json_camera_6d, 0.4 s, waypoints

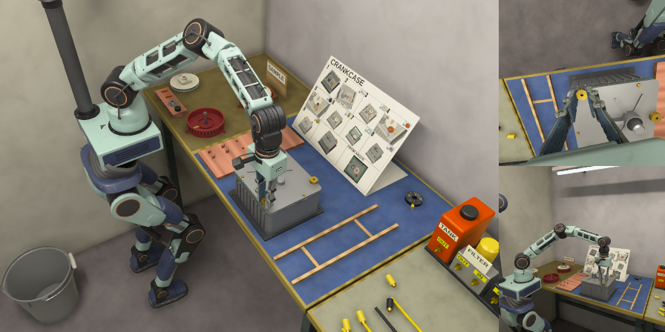R 45 92 1232, 0 72 69, -61 -55 57, 22. Base. Camera 1061, 0 -72 -70
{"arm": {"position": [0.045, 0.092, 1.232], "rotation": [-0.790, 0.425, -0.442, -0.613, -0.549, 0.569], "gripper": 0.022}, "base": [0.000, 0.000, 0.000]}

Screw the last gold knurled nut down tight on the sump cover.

{"arm": {"position": [0.046, 0.090, 1.234], "rotation": [-0.998, -0.034, 0.043, 0.055, -0.693, 0.719], "gripper": 0.033}, "base": [0.000, 0.000, 0.000]}
